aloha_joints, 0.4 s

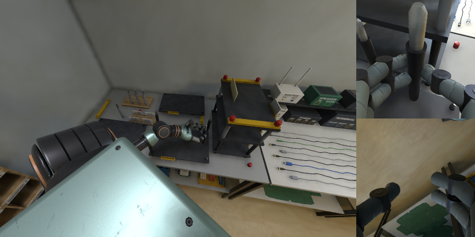R joints -40 12 130 0 -85 -70, 226 -301 812, 9 -15 -98, 21 97 -13, 36, tips 0 -27 145, 12 26 147, -12 26 147. L joints -21 25 125 56 -43 53, 473 180 986, 72 -55 -42, -62 -78 -2, 10, tips 0 14 143, 12 -14 146, -12 -12 144. Torso joints 785. Base. Head 40 50. Camera 110 50 1542, 49 41 -77, 64 -77 0
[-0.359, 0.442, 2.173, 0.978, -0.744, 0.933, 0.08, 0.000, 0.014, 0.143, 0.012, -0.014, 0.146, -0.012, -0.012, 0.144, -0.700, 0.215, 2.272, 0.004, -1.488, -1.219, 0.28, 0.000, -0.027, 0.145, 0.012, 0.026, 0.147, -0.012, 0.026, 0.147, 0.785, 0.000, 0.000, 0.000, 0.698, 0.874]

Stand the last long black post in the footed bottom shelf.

[-0.472, 0.138, 2.234, 0.933, -0.883, 0.683, 0.00, 0.000, -0.017, 0.124, 0.012, 0.018, 0.128, -0.012, 0.013, 0.131, -0.699, 0.210, 2.272, 0.001, -1.489, -1.223, 0.29, 0.000, -0.027, 0.145, 0.012, 0.026, 0.147, -0.012, 0.026, 0.147, 0.785, 0.000, 0.000, 0.000, 0.697, 0.874]
